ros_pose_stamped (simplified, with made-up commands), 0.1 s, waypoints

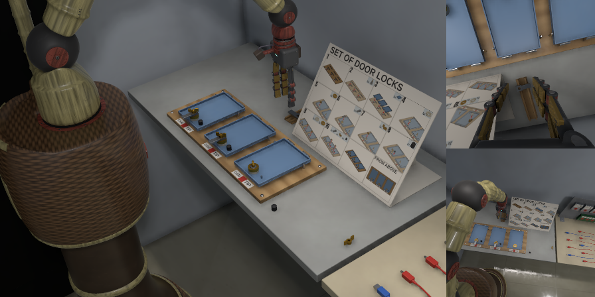R 665 53 922, -1 0 -100, -6 100 0, 58. Base. Camera 86 -1443 1959, 19 77 -61, 95 -31 -10
pose: {position: {x: 0.6654, y: 0.0533, z: 0.9219}, orientation: {x: 0.031, y: -1.000, z: 0.001, w: 0.004}}
gripper: {position: 0.0582}
base: {forward: 0.0000, left: 0.0000, turn_left: 0.000}

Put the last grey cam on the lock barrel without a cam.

pose: {position: {x: 0.6955, y: 0.0648, z: 0.8793}, orientation: {x: 0.160, y: -0.987, z: -0.001, w: -0.001}}
base: {forward: 0.0000, left: 0.0001, turn_left: 0.000}
